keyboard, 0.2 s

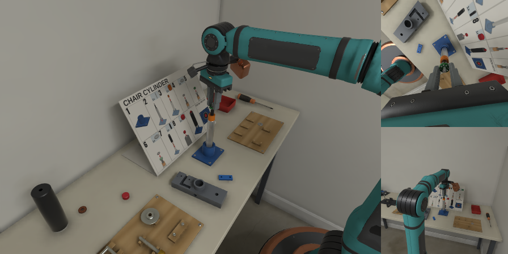R 91 436 718, 0 100 0, -57 0 82, 23. Base. Camera 1455, 2 60 80, 100 -3 0

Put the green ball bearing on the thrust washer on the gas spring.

> z12
